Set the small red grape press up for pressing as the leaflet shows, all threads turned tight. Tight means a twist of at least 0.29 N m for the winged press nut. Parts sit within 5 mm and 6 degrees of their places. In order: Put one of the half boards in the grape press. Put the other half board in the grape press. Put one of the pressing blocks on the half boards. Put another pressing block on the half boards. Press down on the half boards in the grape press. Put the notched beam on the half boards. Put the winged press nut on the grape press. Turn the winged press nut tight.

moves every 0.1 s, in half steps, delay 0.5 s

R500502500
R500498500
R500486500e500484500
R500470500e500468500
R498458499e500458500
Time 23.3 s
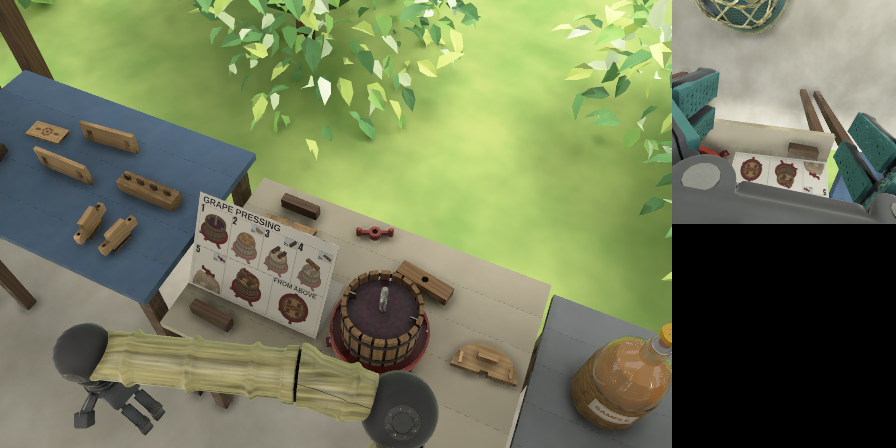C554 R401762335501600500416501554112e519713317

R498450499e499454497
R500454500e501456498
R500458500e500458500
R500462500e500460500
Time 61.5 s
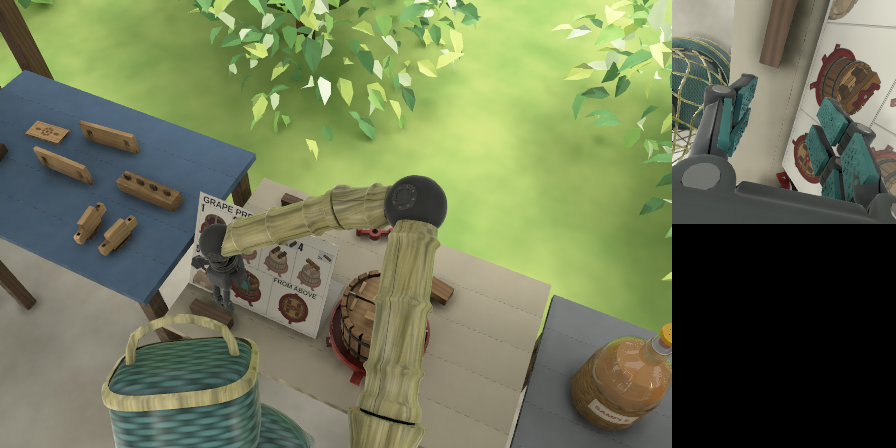C554 R423829430501600500548500588060e526713413

R480542507
R495520502
hold
hold
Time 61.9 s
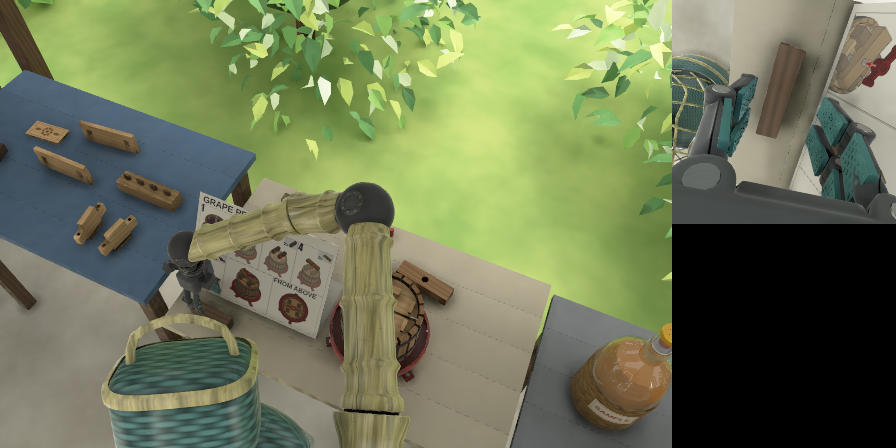C554 R403844435501600500548500588060e506726418

hold
hold
hold
R502502501
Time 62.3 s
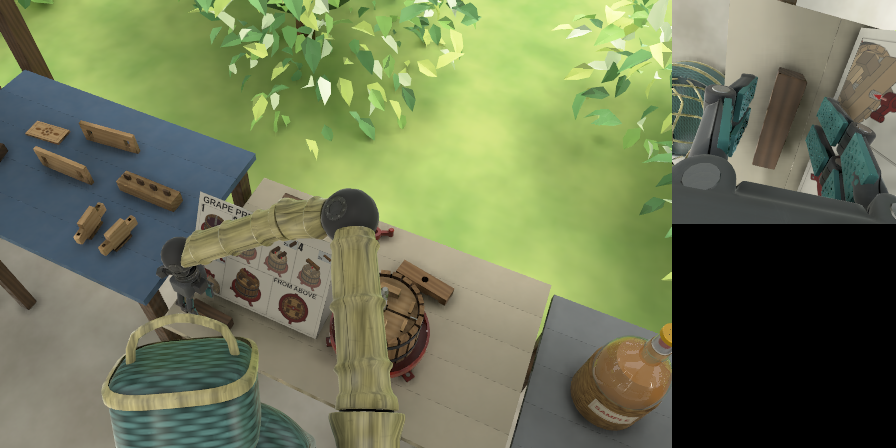C554 R400849436500600500548500588060e502730419

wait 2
R501516498498502499500
R503530499
R502538501
R500534500
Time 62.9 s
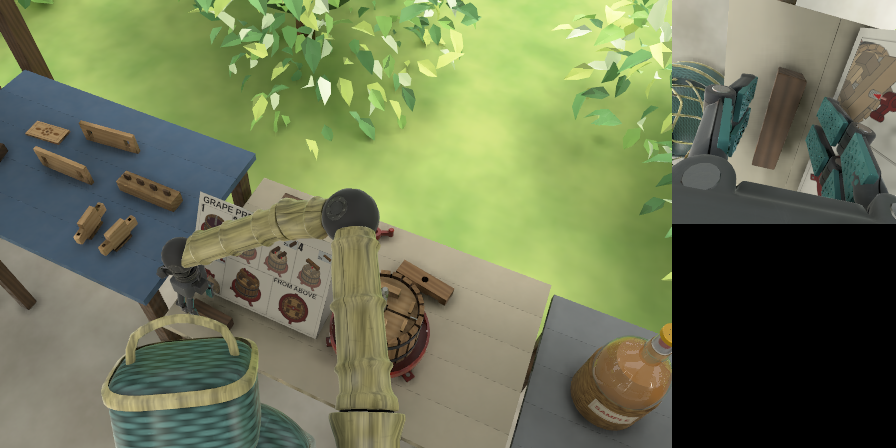C554 R401849436500600501548500588060e503730419

R500526500
R500518500500500500460
R500510500500500500460
R498506499500500500460
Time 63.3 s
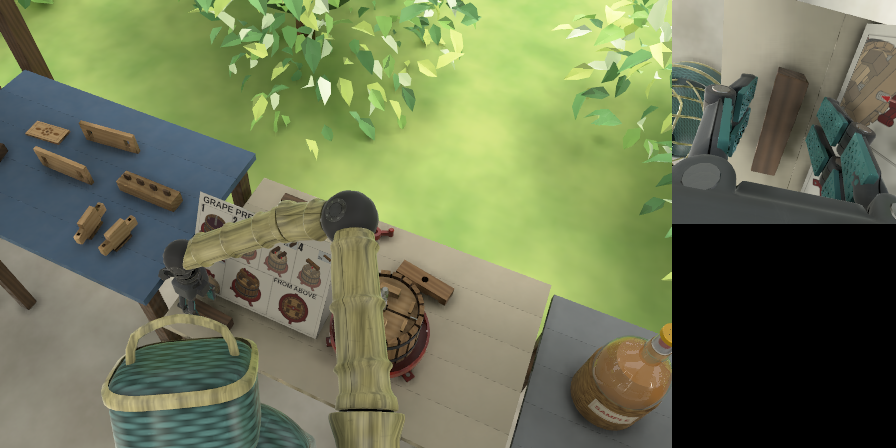C554 R401853436500600500548500588060e502732420

R498502499500500500460
R501502498500500500468
R500502500
R500502500
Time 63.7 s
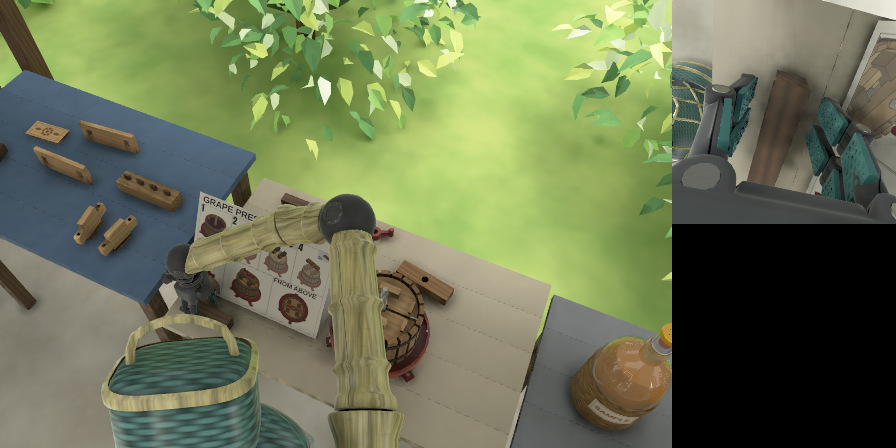C554 R401858436500600499548500588057e501736420

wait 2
R507474499
R520446498500502500500
R553426498500510500500
R584422496500520500500
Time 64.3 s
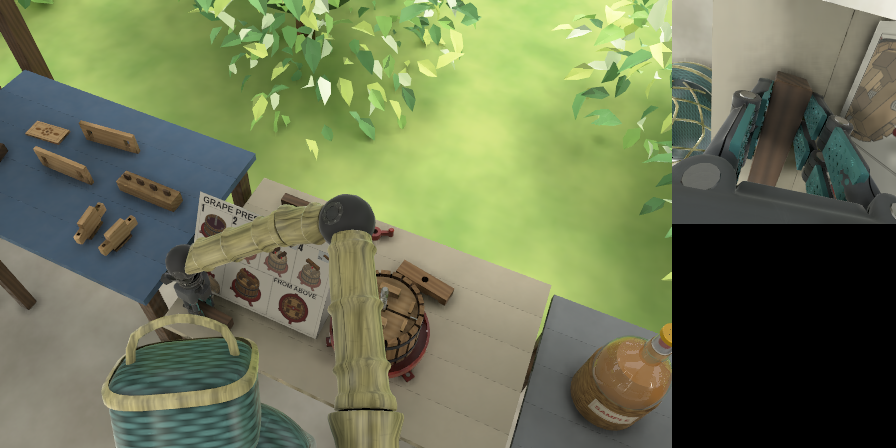C554 R401858436500600500548500588032e501736420

R602426495497532501500
R609430494498542499500
R613436495498548499500
R613438495498552499500
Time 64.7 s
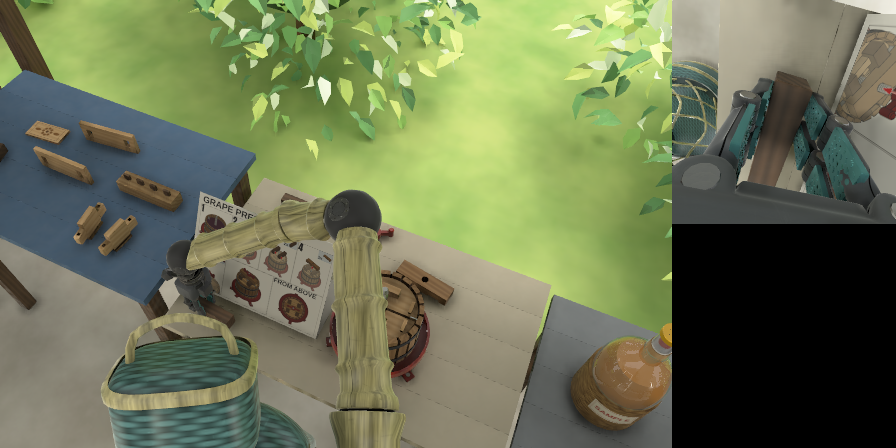C554 R406849436500600500551500586032e508728419

R615442494496552498500
R617442495499552497500
R619444496499554497500
R617446495498554499500
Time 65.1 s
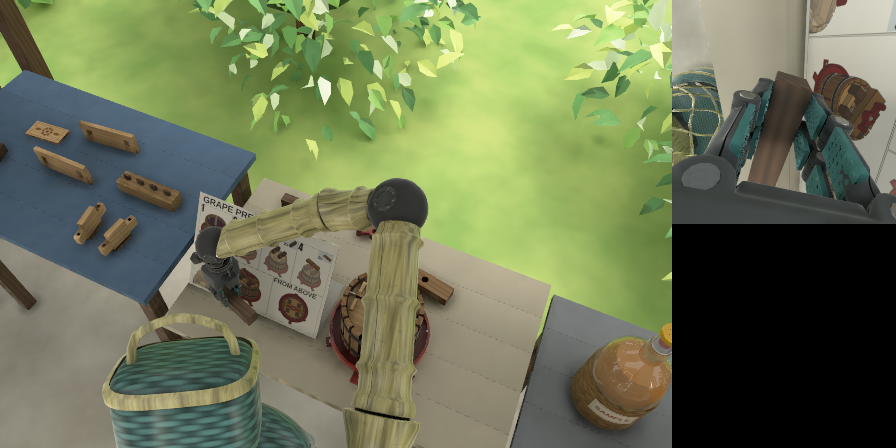C554 R426835435499600501570500571032e524716415

R619450496498552499500
R620452494498552499500
R620452494499552497500
R622454495499552497500
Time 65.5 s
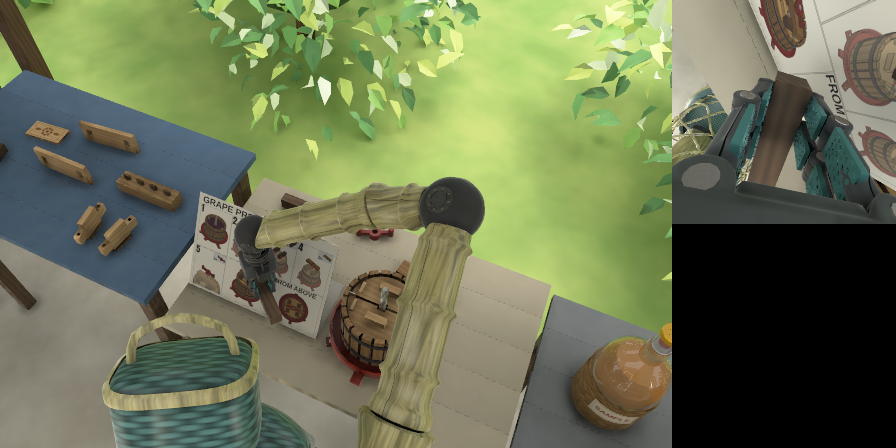C554 R454820433499600501594501534032e552700400

R624458494496550498500
R623462495498546499500
R619472496498536499500
R608484496499524497500
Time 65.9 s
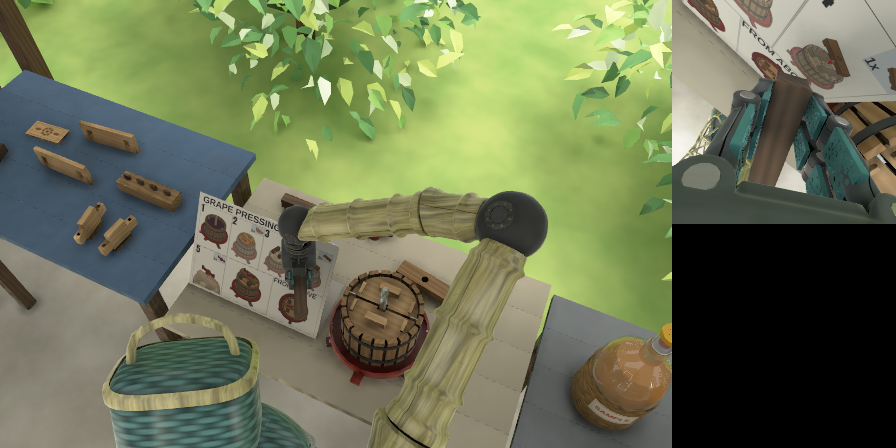C554 R477811432499600501600501501032e568693388

R578504496499512497500
R546518498499504497500
R522518500499502497500
hold
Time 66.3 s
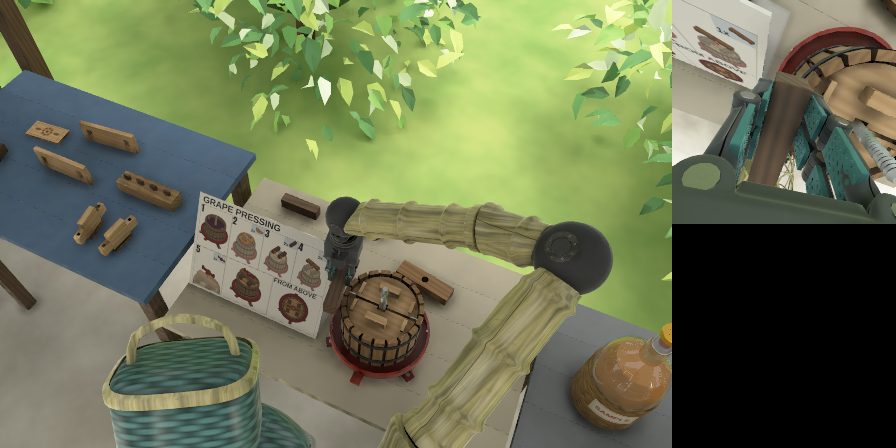C554 R503802430499600501594502466032e587688369

hold
hold
R500502500
R503506499
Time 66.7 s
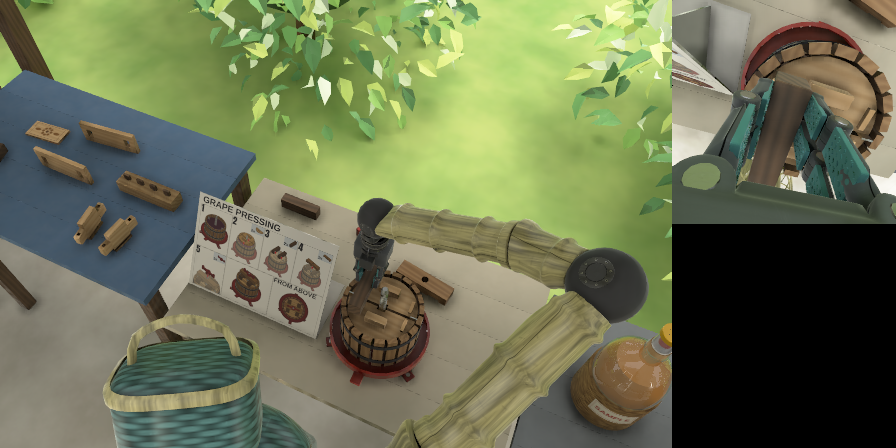C554 R518803430500600500591501459032e599691358

R505508498498500499500
R506510496
R503510497
R501512498
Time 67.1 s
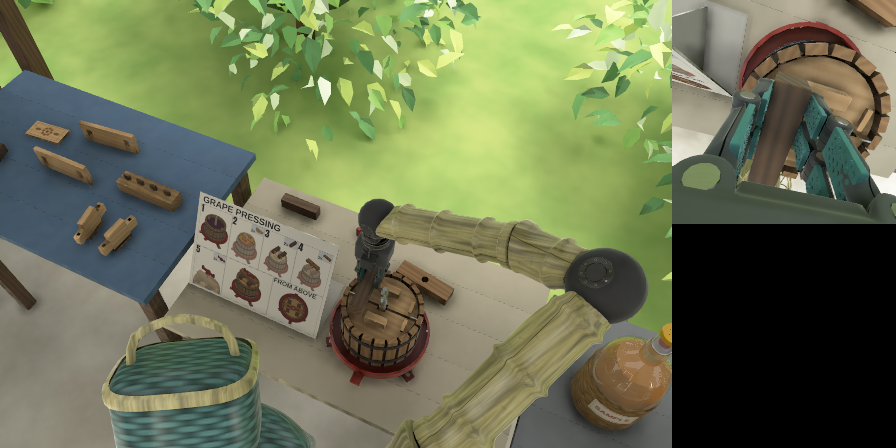C554 R518803430500600500591500458032e598691358

R500512500
R497512501
R497512501
R498512499
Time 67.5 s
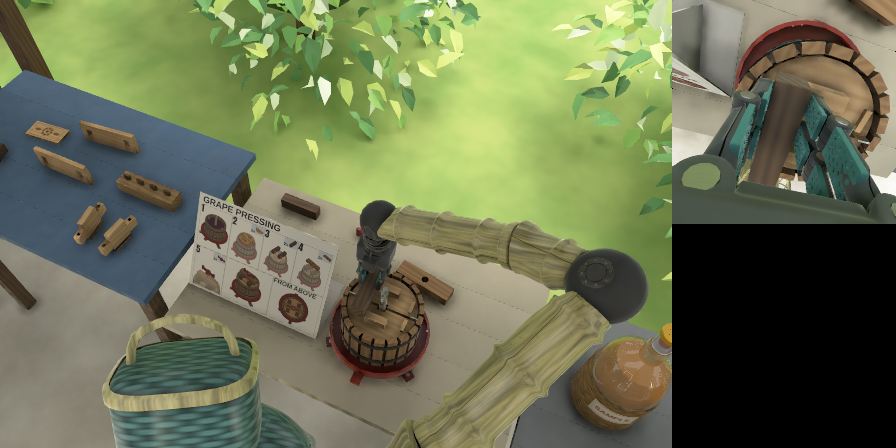C554 R519804429500600500591500458032e599691358

R500512500
R500512500
R500512500
R498512499
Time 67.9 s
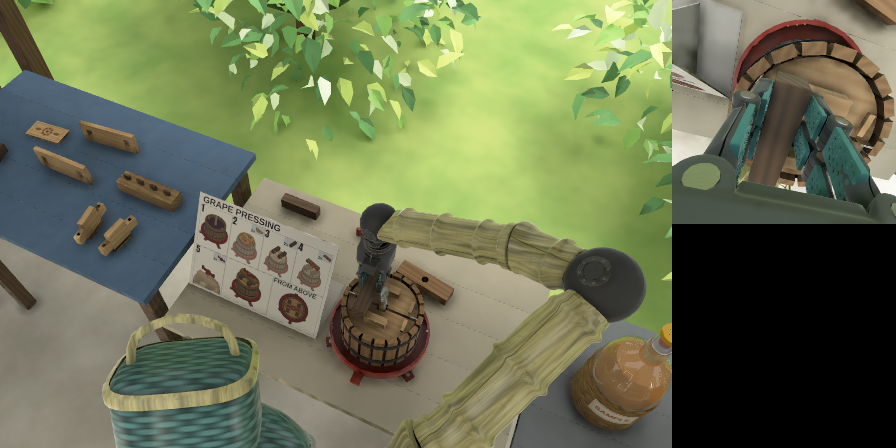C554 R519807429500600500591500459032e599692359

R498512499
R498512499
R500512500
R500500500
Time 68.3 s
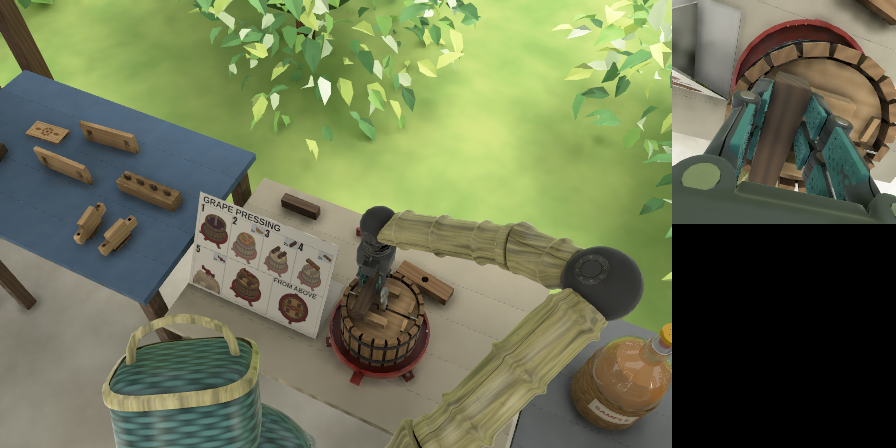C554 R519809429500600500591500459032e598693360

hold
hold
hold
hold
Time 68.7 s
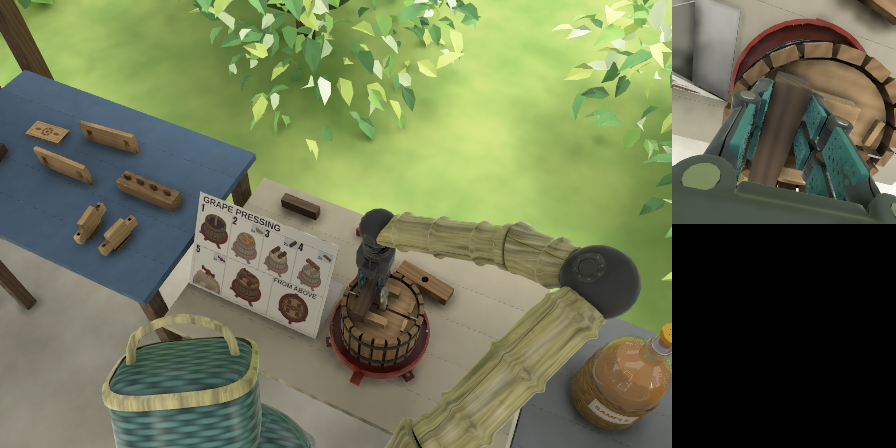C554 R519811429500600500591500459032e598694362

hold
R498502499500500500510
R498502499501500498509
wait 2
R500496500
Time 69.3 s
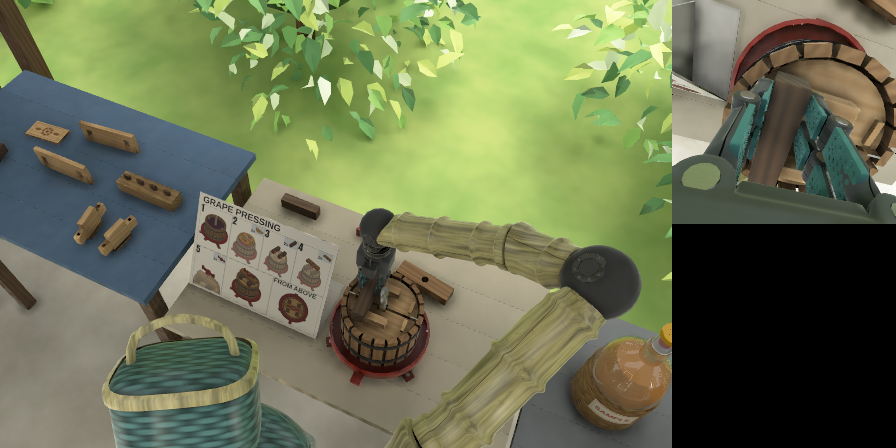C554 R519811429500600500591500459032e598694361

R500470500
R497438503
R489420521
R476420546500502500500
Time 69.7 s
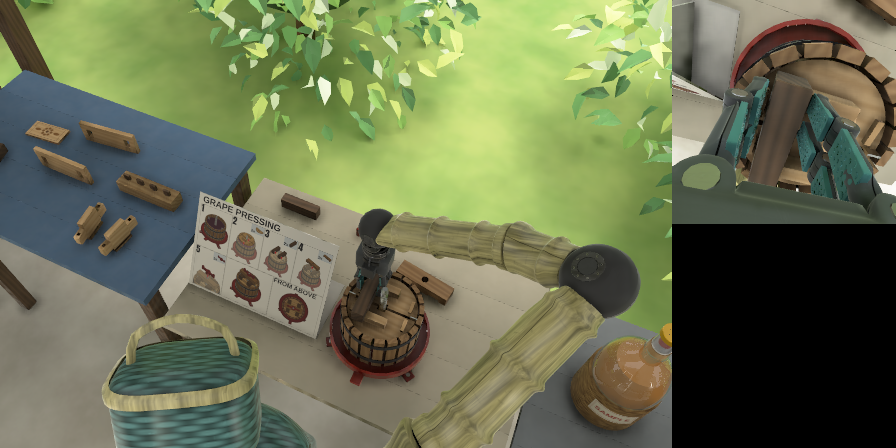C554 R519811429501600500591499459041e598693362

R460452579497508501500
R450486605497516501500
R445518616500532500500
R446536612502548501519
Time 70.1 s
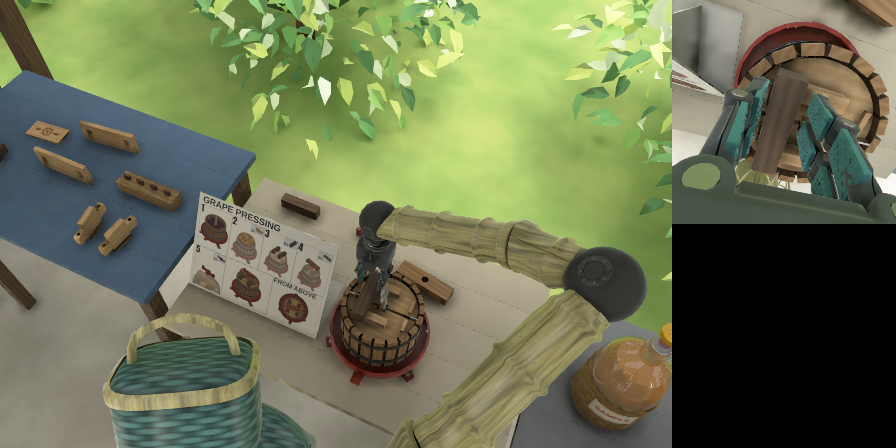C554 R519802430501600500591499458041e598691359

R448548608502558501500
R449556606502562501500
R449564606501564498500
R450568605503566499500
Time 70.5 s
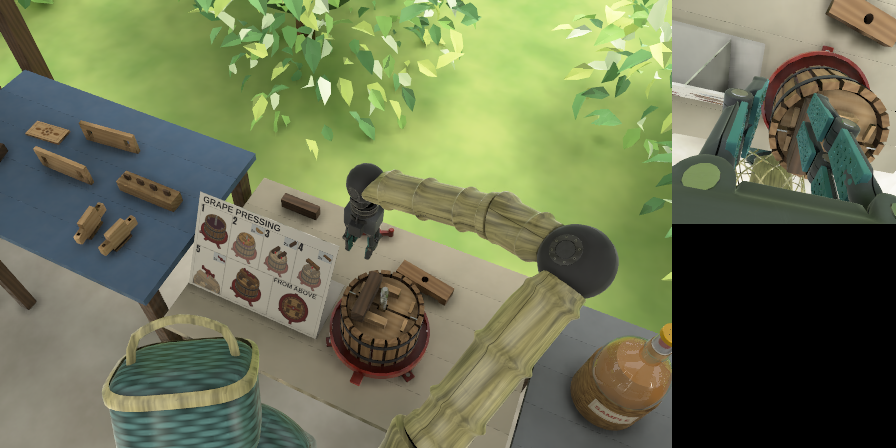C554 R510793448500600499587499450041e588687367

R450572603502566501500
R454574600502564501500
R456578599503564499500
R454578598503564499500
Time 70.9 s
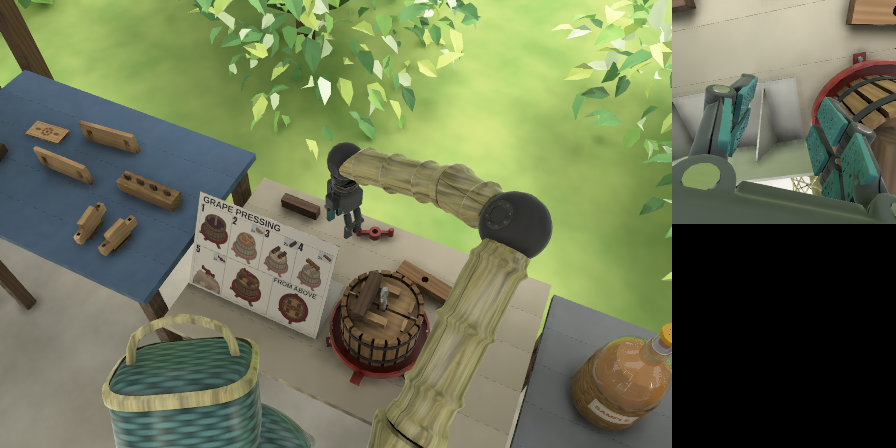C554 R500803472500600499558499418060e569691386

R453580595503564499500
R457584592504560500500
R461586588504548500500
R464584580503534499500
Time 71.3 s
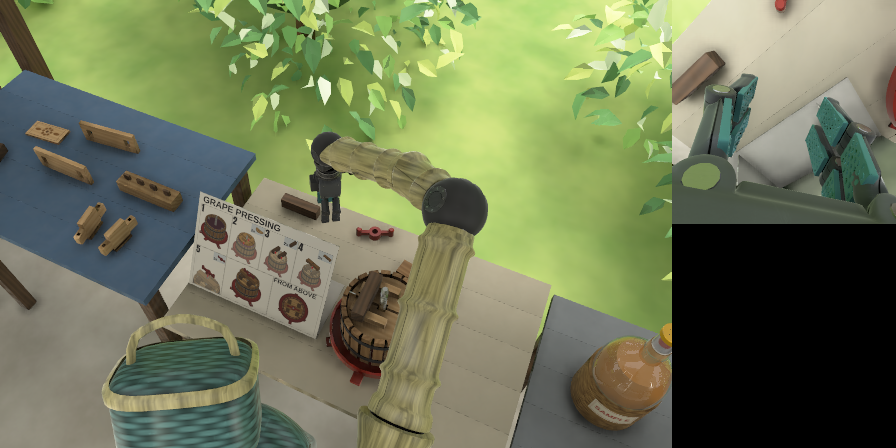C554 R488820497500600498507498400060e543706407

R472576557503520499500
R482564532
R496536514
hold
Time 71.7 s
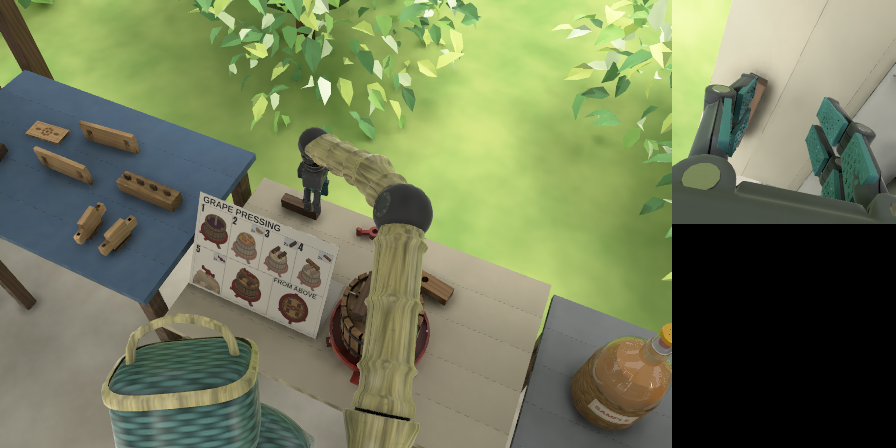C554 R479837517500600498465498406060e523728418

hold
hold
hold
R500516500502502501500
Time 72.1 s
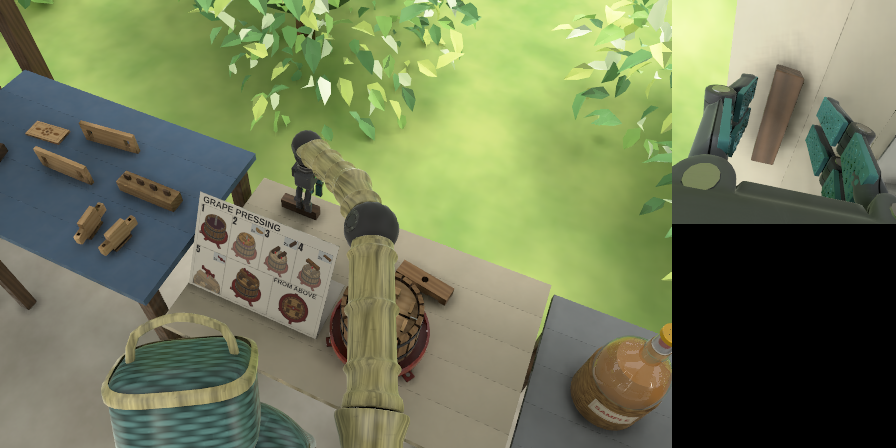C554 R475849525500600498457499410060e513745422

R499530497
R499540497
R500536500
R500526500
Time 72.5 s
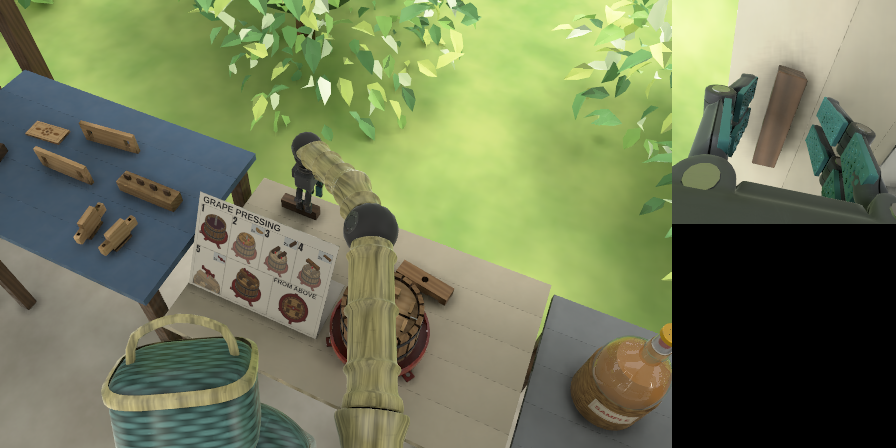C554 R475849525500600499457500410060e514745422

R500516500500500500460
R500510500500500500460
R500506500500500500460
R500504500502500501460
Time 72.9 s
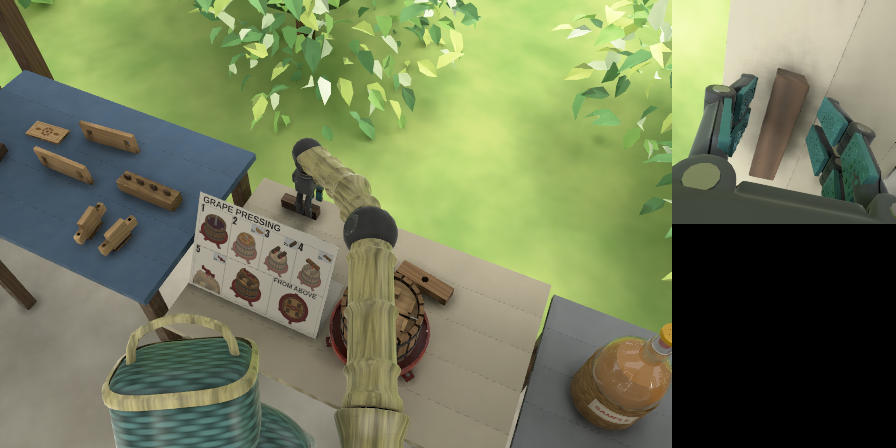C554 R475856525500600500456500410060e513749422

R500502500502500501490
R500502500500500500490
R500502500500500500490
hold
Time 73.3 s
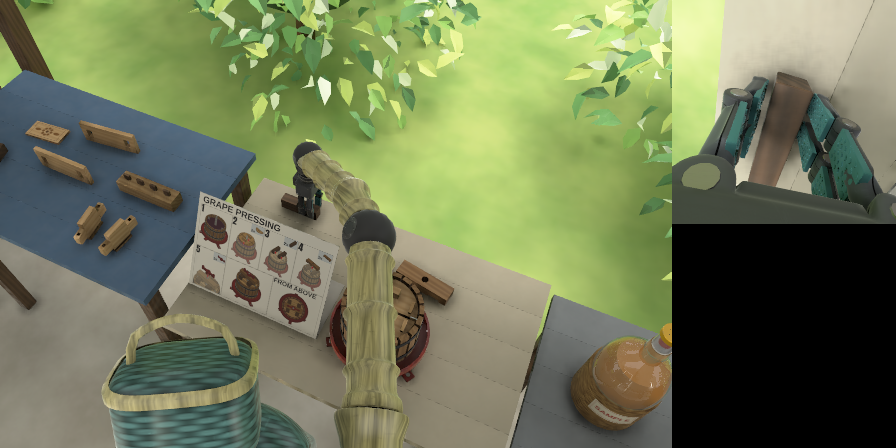C554 R475859525500600500456500410032e513751422

hold
hold
R502470496
R504436491500498500500
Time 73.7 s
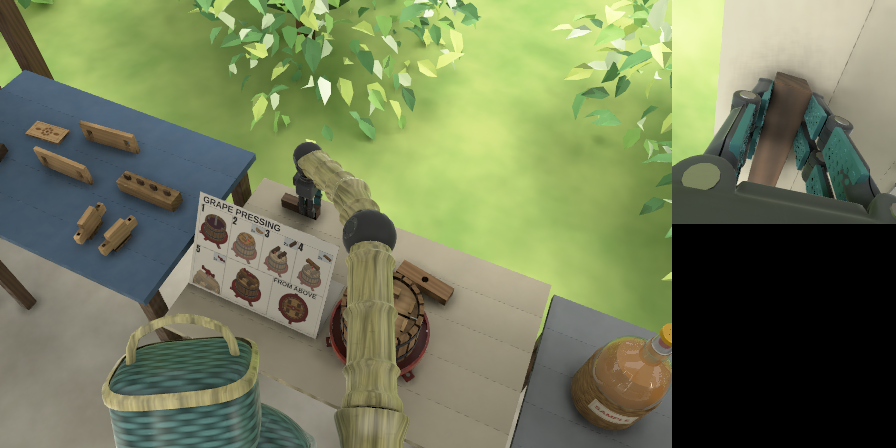C554 R475859525500600500456500410032e513751422

R515404476500494500500
R527392457500488500500
R534388445500480500500
R539394434497472501500e569384460
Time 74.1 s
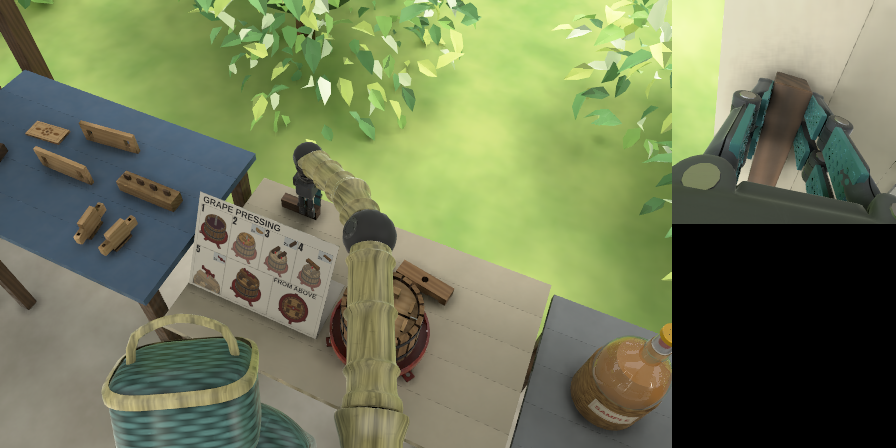C554 R475858525500600500456500410032e513751422

R543400429497464501500
R546404426497460501500
R548408422498460499500
R551412420498458499500
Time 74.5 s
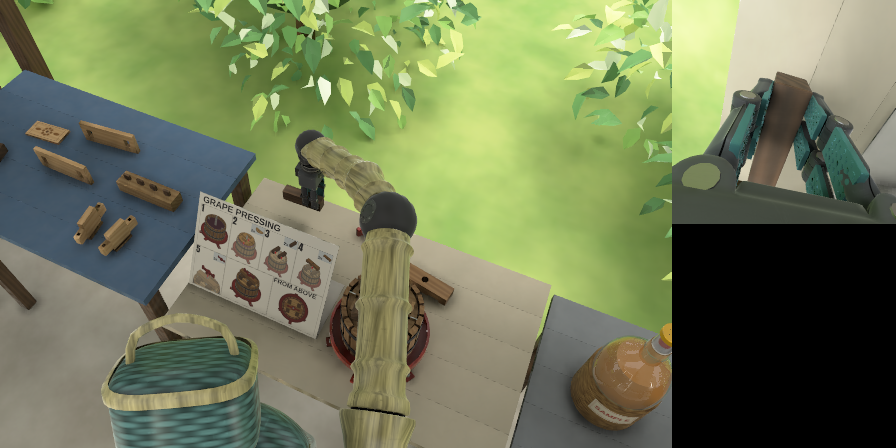C554 R479838519500600501462501407032e522732419

R551416415498458499500
R552418413498458499500
R554422412497458501500
R557426411497458501500
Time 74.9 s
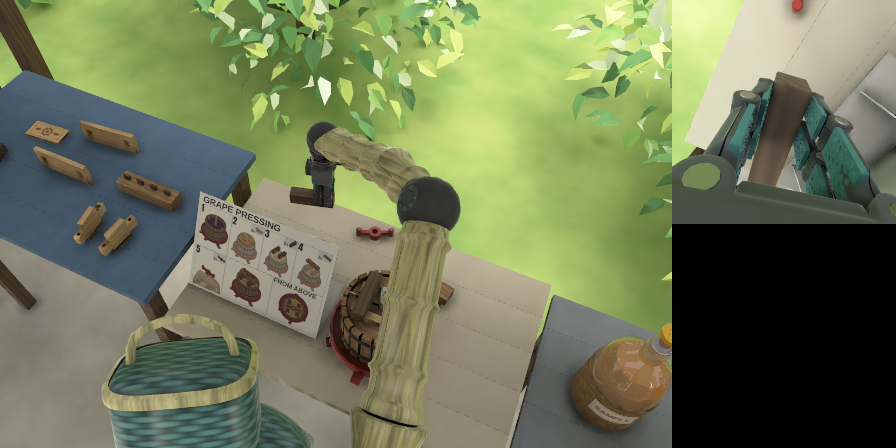C554 R490814501500600501492501400032e542704406

R558430407498458499500
R559434406498458499500
R558438403498458499500
R562446400496458498500
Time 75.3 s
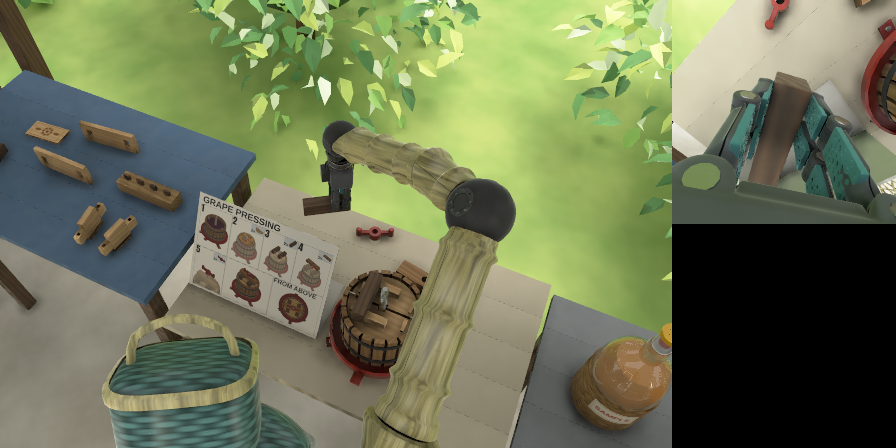C554 R499799485500600501520501402032e556692394

R565456397496458498500
R566466395498458499500
R566482393498458499500
R566504393498460499500
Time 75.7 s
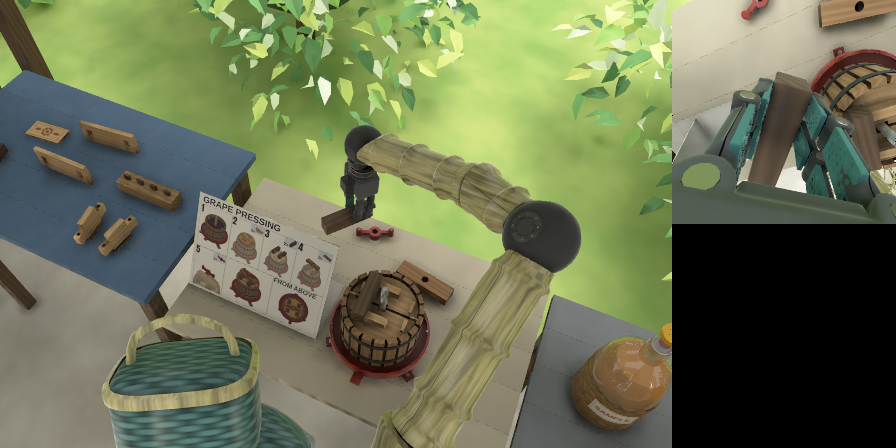C554 R514782462500600501552501415032e580682370

R563538403498464499500
R552570418498468499500
R537596442496476498500
R521604465496484498500
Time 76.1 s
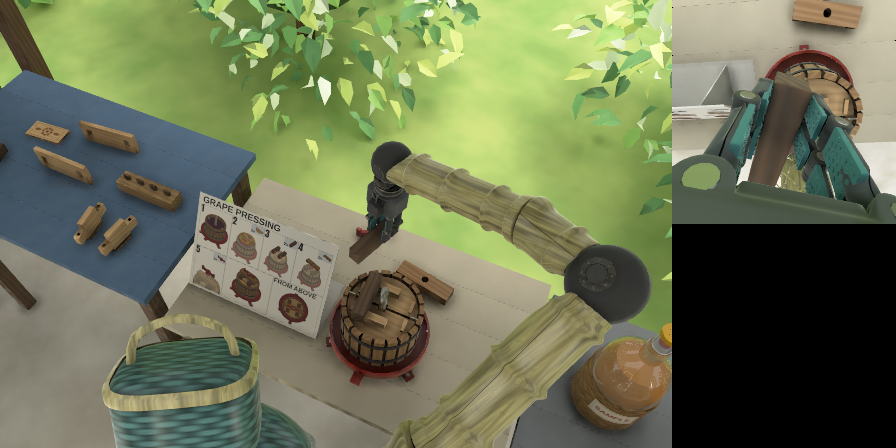C554 R526775443500600501573501432032e594682354

R510592482498492499500
R503568493
R500536496
hold
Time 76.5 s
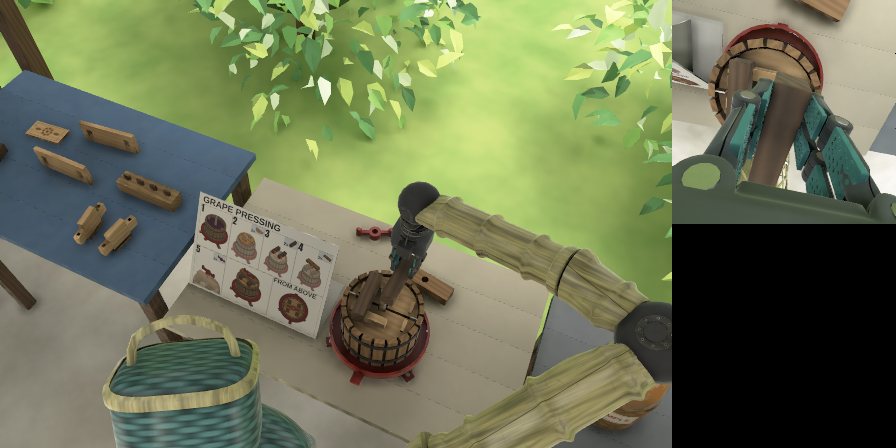C554 R538785423500600501588501453032e612691336

hold
hold
hold
hold
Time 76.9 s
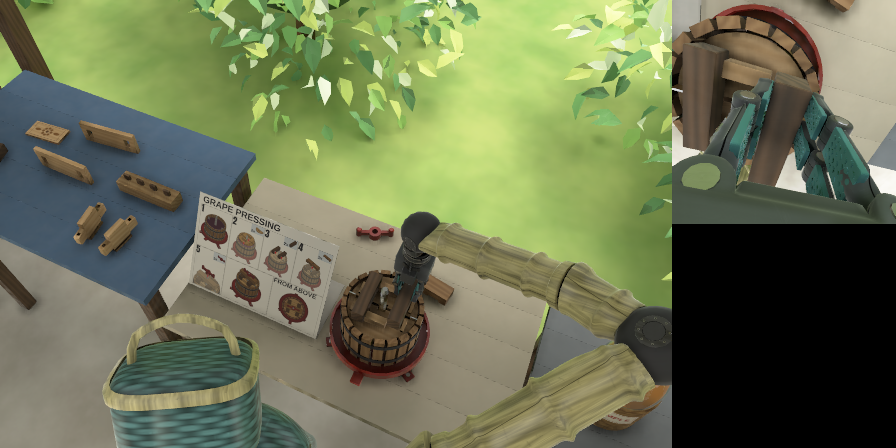C554 R540802419500600500591500458032e615699337

R497500501
hold
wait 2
R498502499500498500500
R496506498
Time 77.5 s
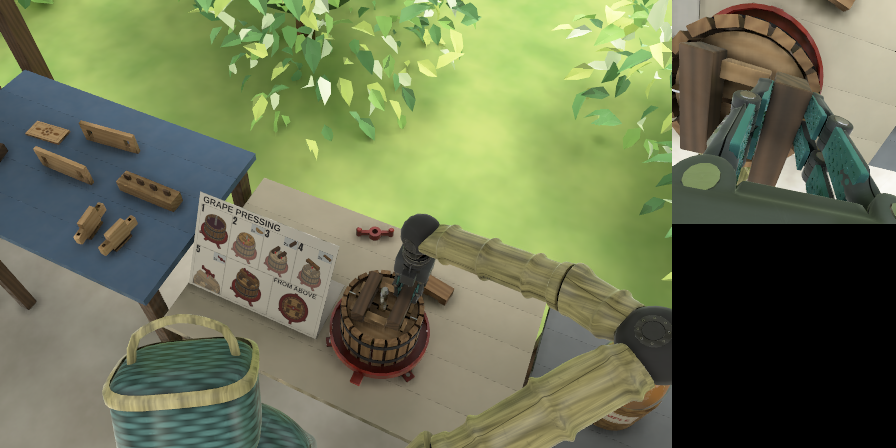C554 R540803419500600500591500458032e615699338

R496510500498498499500
R496510500
R497510501
R498512499
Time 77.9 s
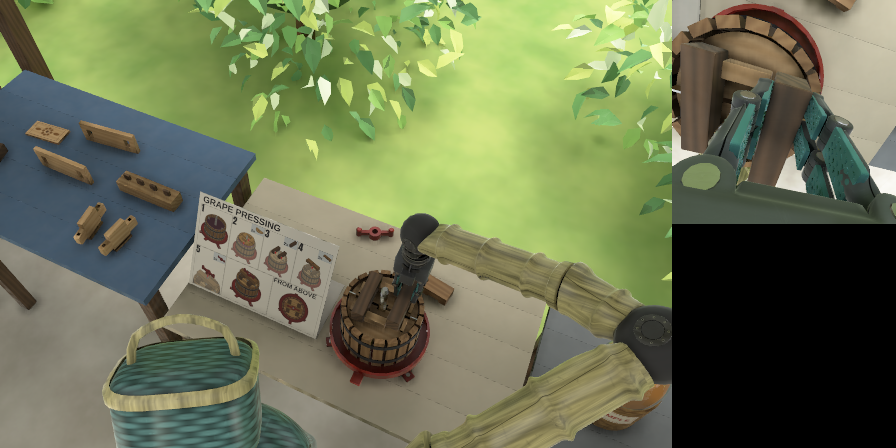C554 R540803420500600500591500458032e615699338

R498512499
R498512499
R500512500
R500512500
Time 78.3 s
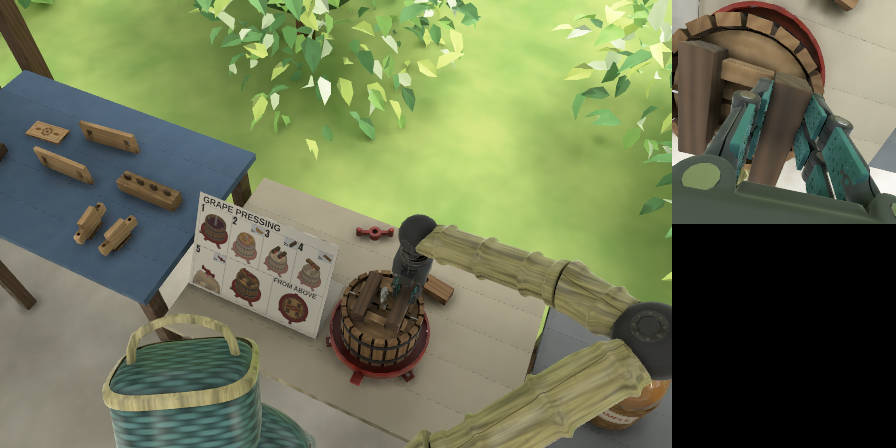C554 R539805420500600499591499459032e615699339

R500512500
R498512499
R498512499
R498512499
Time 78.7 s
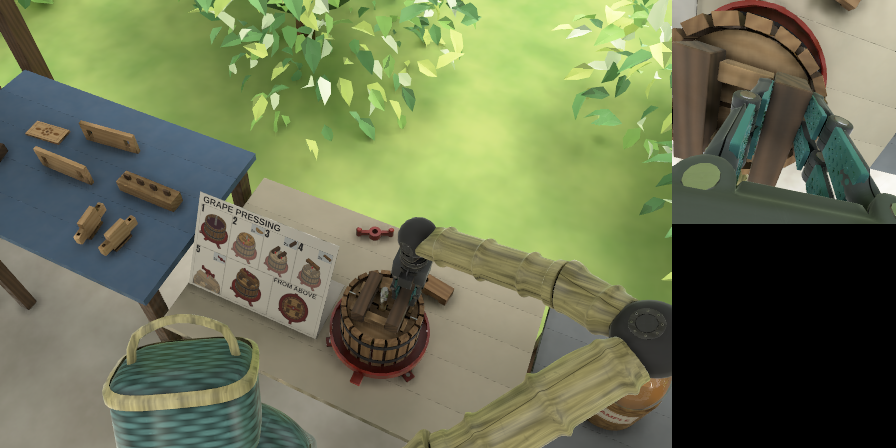C554 R539807420500600499591499459032e614700340

R498510499
R500510500
R500512500e502510505
R498514499e501510507
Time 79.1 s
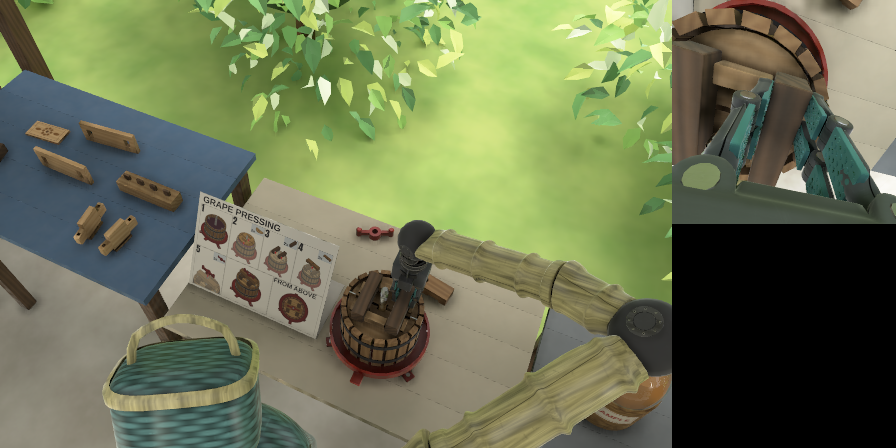C554 R539810420500600499591499459032e614700341

R498500499e497496501
hold
hold
hold
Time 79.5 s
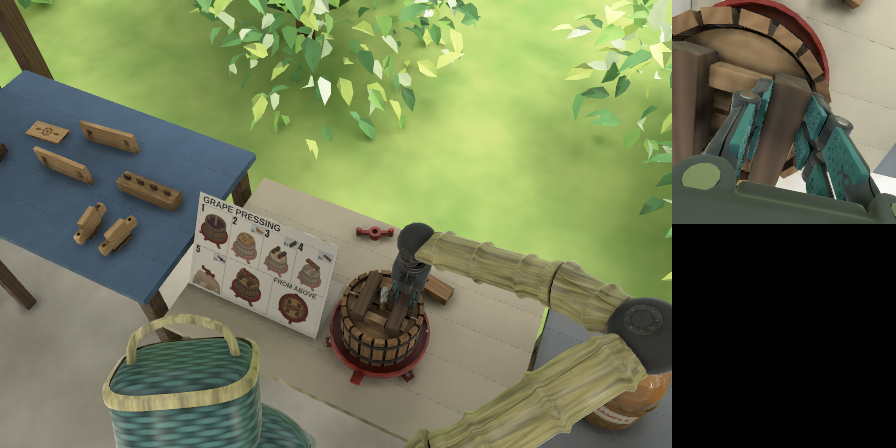C554 R539812420500600499591499459032e615702342

hold
hold
R500502500500500500510
R500502500500500500509
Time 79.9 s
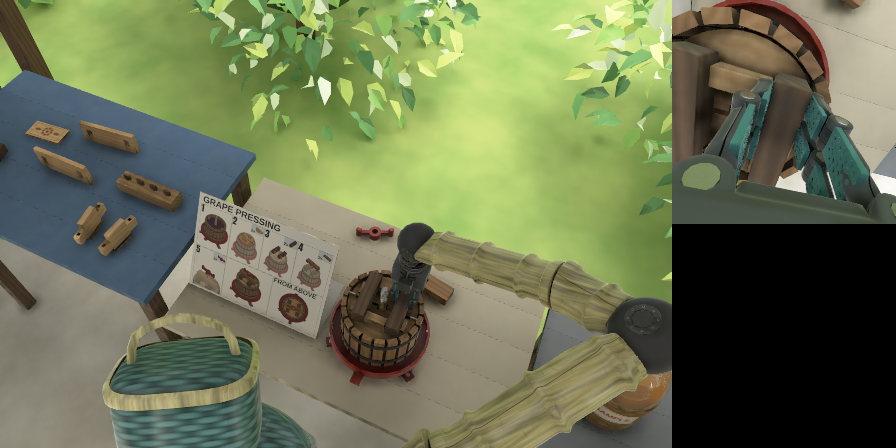C554 R539812420500600499591499459032e614701342

hold
hold
R497492501
R499468502
R506450511500494500500
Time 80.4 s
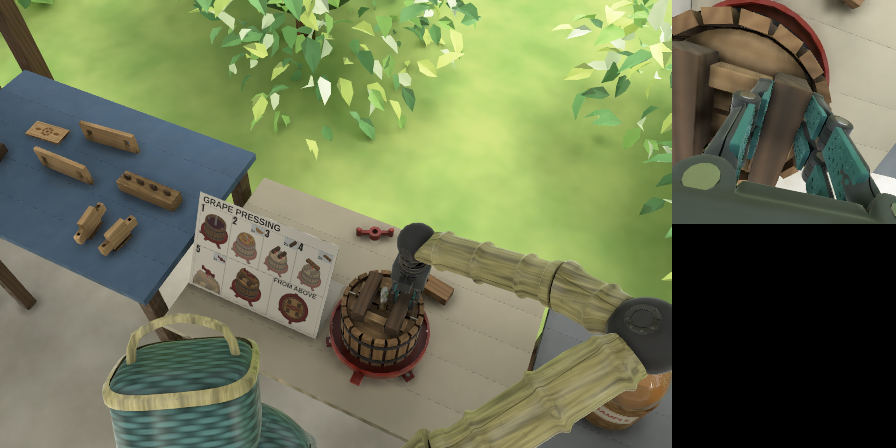C554 R539812420500600499591499459035e614701342

R520450539500482500500
R533466566500464500500
R544490586501438498500
R550512593501422498535
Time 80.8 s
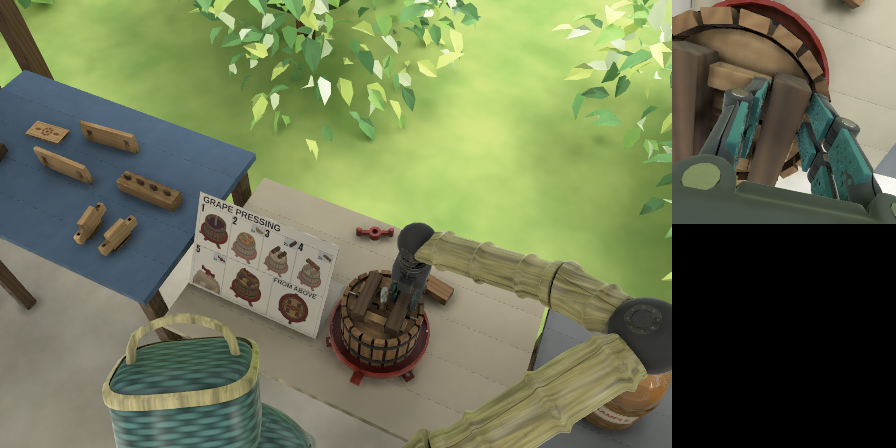C554 R539811420500600499591499459041e614701342

R549536590503416499500
R545558584503416499500
R539580573503412499500
R532596563503410499500
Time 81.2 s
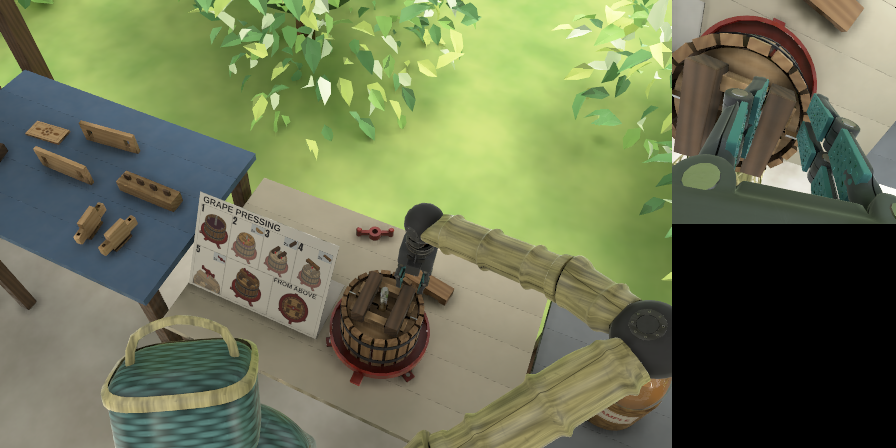C554 R543801428500600500596500472041e614700341

R525610549503422499500
R518618536503440499500
R510618522503466499500
R505612513502488501500
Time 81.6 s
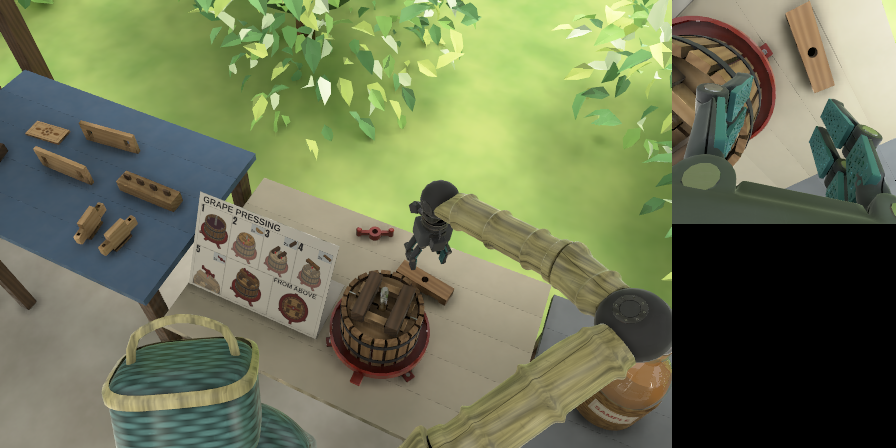C554 R555809449500600499592500540076e613711354

R502594505
R500572500
R499540497
hold
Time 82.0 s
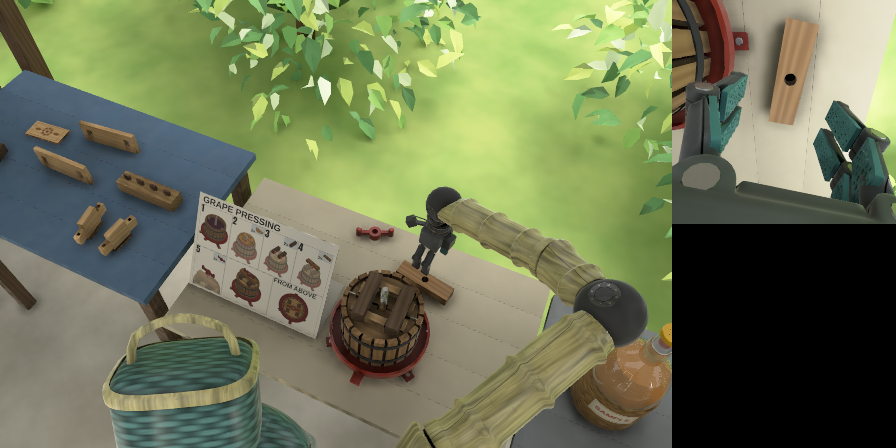C554 R560830458500600499562501579076e612721363

hold
hold
R496518498
R494534498
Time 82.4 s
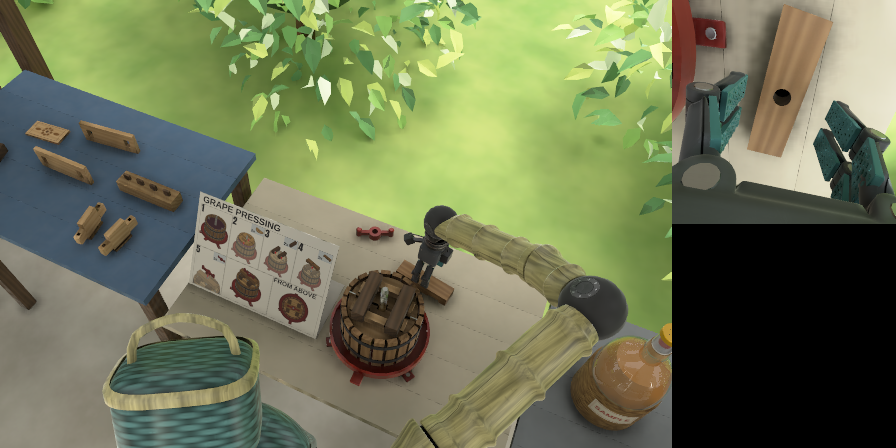C554 R561850460500600499557501582076e610730369

R496542498
R498540499
R499532497
R500518500503500499460
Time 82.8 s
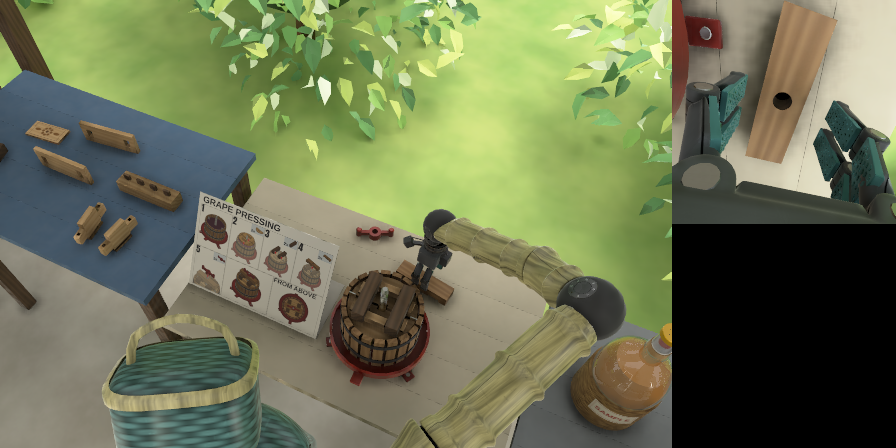C554 R561852460500600500557500582076e610731370

R500510500503500499460
R498506499500500500460
R498504499500500500460
R498502499500500500490
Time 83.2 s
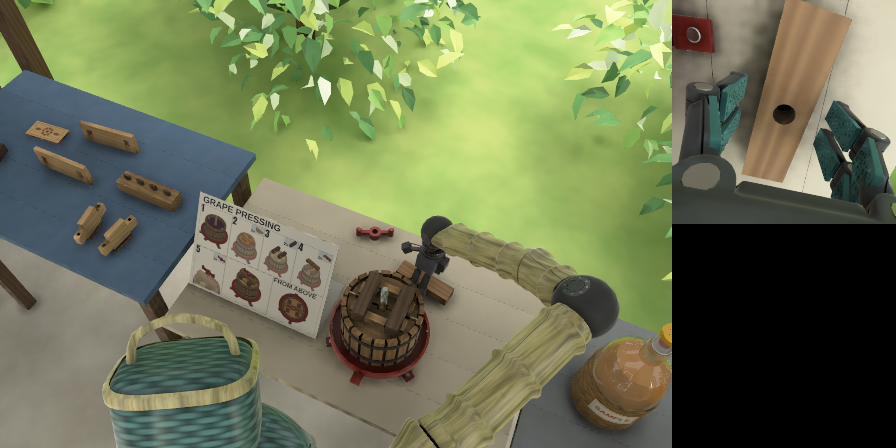C554 R561859459500600500557500582076e609734372

R498502499500500500490
R498502499500500500490
hold
hold
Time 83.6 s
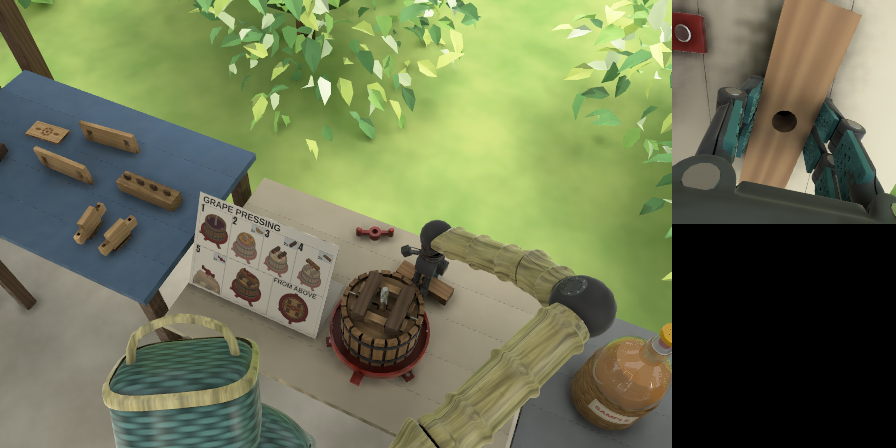C554 R561862459500600500557499582048e609735373

R500472500
R498436499
R493402495500498500500
R488382486498494499500
R482376481498492499500e516452457
R477378473497490501500e515454454
R472384464497490501500
